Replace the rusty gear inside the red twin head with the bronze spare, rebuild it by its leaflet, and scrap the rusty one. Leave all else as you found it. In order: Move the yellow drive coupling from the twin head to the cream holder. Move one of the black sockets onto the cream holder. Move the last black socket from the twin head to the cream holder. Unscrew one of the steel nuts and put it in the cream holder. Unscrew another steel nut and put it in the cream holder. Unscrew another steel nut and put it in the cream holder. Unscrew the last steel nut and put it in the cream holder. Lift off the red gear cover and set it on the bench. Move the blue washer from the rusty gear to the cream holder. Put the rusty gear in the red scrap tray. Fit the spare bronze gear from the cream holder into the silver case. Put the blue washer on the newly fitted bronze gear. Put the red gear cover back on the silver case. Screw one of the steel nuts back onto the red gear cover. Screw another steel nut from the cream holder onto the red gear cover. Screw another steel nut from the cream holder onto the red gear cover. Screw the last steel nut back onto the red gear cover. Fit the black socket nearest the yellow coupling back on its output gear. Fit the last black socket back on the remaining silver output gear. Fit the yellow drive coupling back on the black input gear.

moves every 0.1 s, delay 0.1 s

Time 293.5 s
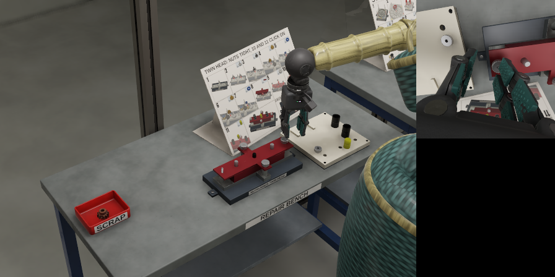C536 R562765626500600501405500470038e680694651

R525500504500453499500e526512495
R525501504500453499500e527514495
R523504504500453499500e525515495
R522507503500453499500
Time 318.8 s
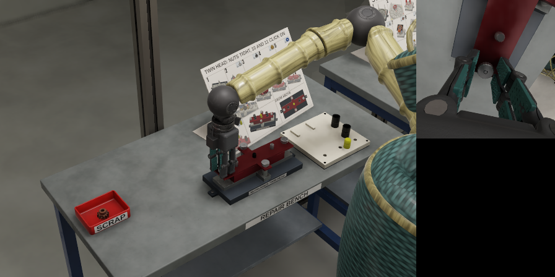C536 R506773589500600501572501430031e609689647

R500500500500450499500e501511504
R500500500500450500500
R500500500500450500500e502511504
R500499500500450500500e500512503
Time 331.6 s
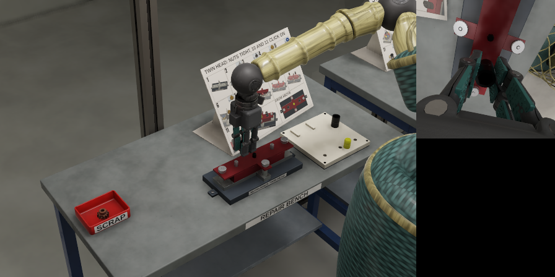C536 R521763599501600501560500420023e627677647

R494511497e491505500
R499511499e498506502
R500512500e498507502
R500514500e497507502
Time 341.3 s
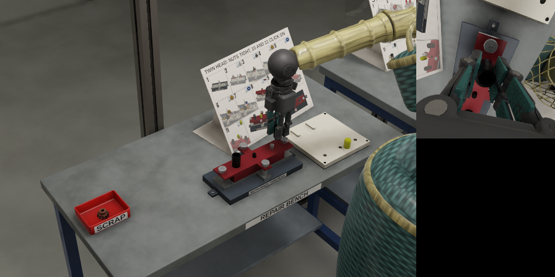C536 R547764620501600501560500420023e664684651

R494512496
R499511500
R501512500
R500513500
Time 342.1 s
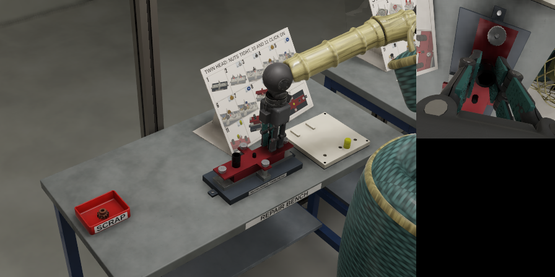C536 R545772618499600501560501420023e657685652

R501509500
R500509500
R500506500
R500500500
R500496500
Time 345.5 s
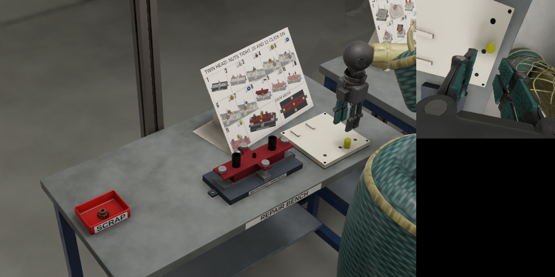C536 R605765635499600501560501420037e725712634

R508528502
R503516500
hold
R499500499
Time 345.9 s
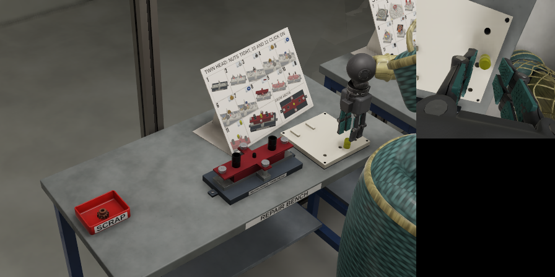C536 R608774637499600501560501420037e729718631

hold
hold
hold
R499515500
R499528500
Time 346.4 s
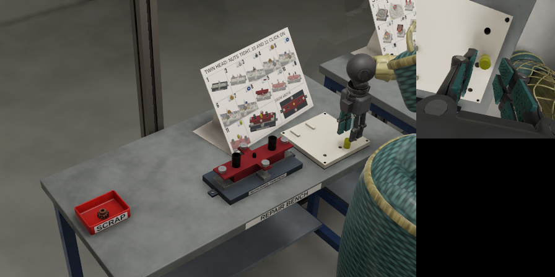C536 R608775637499600501560501420037e729718631

R500525500
R500514500
R500505499
hold
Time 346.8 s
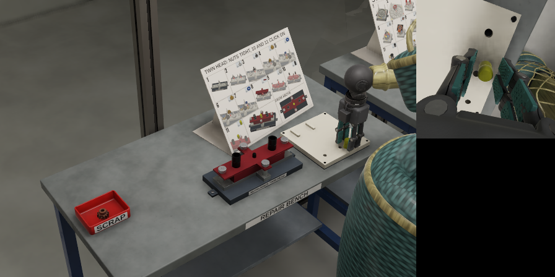C536 R608784637500600501560501420037e729719632

hold
hold
R499500499500500500462
hold
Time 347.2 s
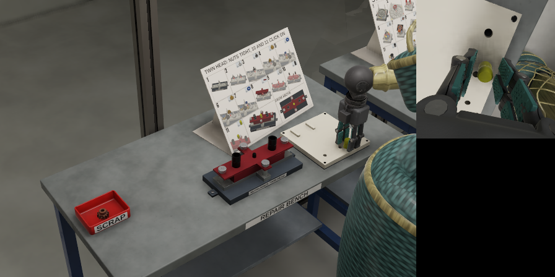C536 R608785637499600501560501420037e729719632

hold
hold
R500498500
R500489500
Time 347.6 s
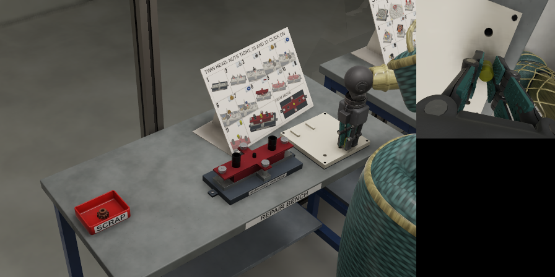C536 R608785637499600501560501420017e729719632

R499477499
R498466498
R495458498
R488455496
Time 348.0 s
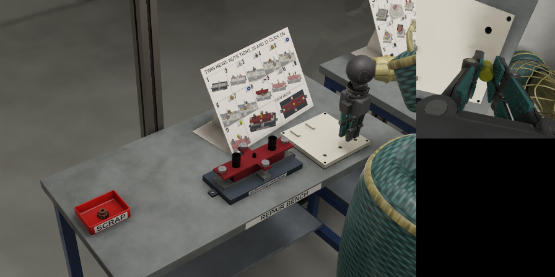C536 R608773636499600501560501420017e729718631

R480457493
R470468488e468472517
R461480485e462468519
R455492483e454465519
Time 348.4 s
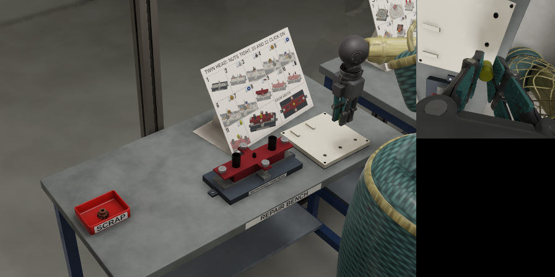C536 R597757633500600501560501420017e720708636

R453497482e451468518
R452499481e448470516
R451500481e447473514
R451500481e445475511
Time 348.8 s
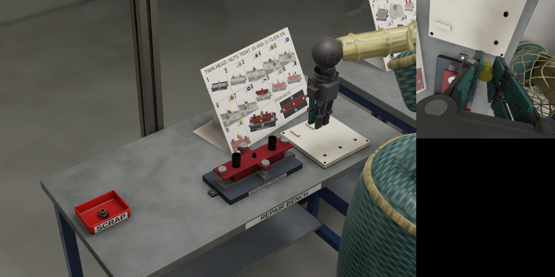C536 R577756625500600501560500420017e699693644

R452500481e445479509
R452500481e445480506
R452501482e445483504
R452500482e446486502
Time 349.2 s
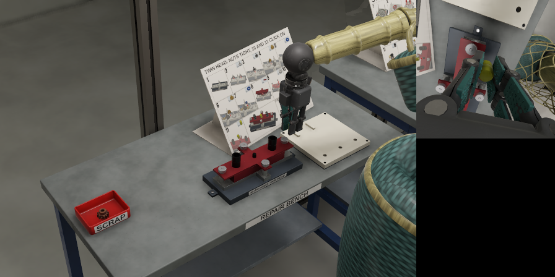C536 R556756617501600501560500420017e674682649

R452502481e446488500
R456508483e449493499
R461515485e454499499
R474522490e468505501
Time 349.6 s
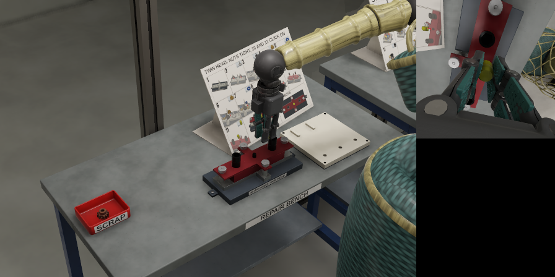C536 R536758609501600501560500420017e650677649

R486525495e481509502
R496520499e493509503
R500514500
R500512500
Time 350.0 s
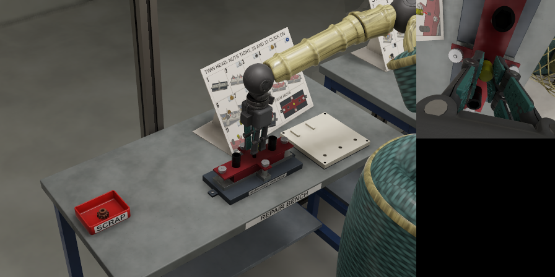C536 R531767607500600500560501420017e640680650

R500512499
R500512500
R500514500
R501512500
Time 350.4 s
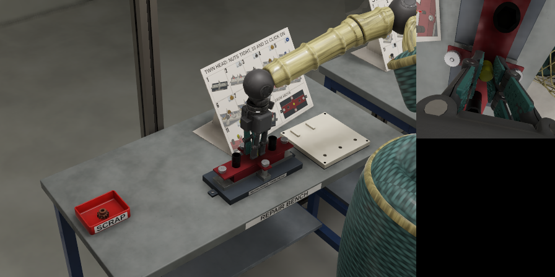C536 R531771607499600501560501420017e639681650

hold
hold
R501502500e500503501
R501497500e501501500
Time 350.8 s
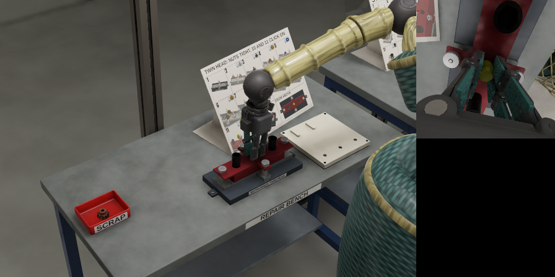C536 R531772607499600501560501420017e639681651

R501496500e501500500
hold
R500497500
hold
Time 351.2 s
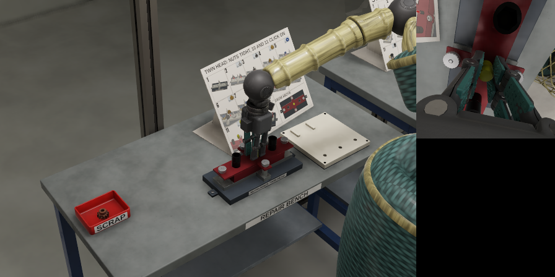C536 R531772607499600500560501420017e639682651

R500497500501500500540
R500497500501500500540
R500498500500500500540
R500500499
hold
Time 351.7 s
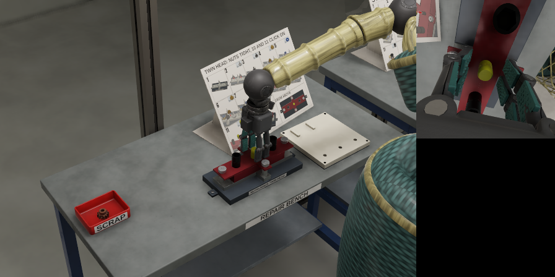C536 R531771607499600501560501420060e639682651

hold
R500499499
R499487500
R499473500e505489496
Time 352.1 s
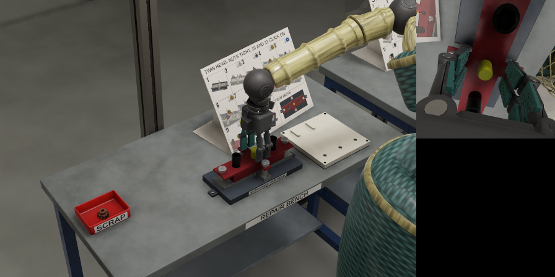C536 R531771607499600500560501420060e639681651

R500461499e507485494
R500456499e508483493
R499454500e506482492
R500458500e506484493
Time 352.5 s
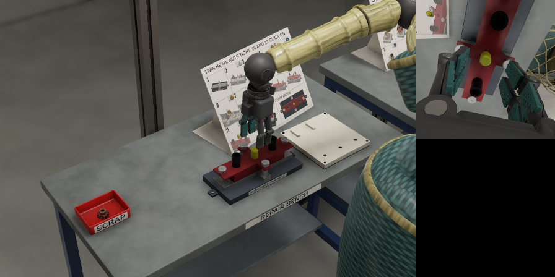C536 R531756607499600501560501420060e642675648

R500474499
R500491499
hold
R500501501
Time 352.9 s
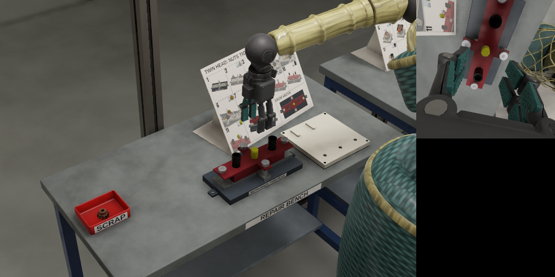C536 R531744607499600501560501420060e644670646

hold
hold
hold
R499501500
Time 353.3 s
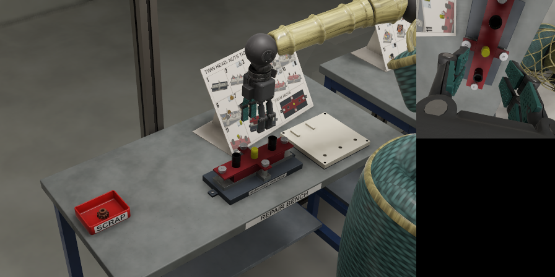C536 R531744607499600501560501420060e644671646

hold
hold
hold
hold
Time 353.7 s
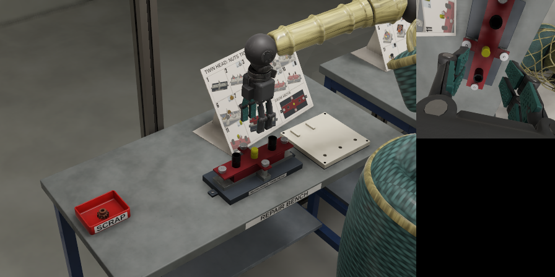C536 R531744607499600501560501420060e644671646

hold
hold
hold
hold
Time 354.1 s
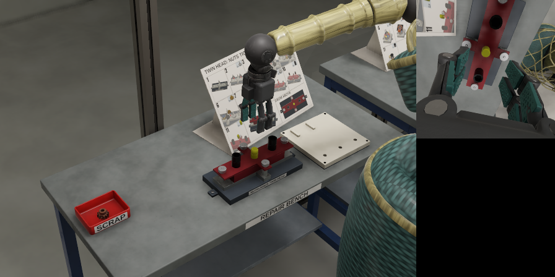C536 R531744607499600501560501420060e644671646

done
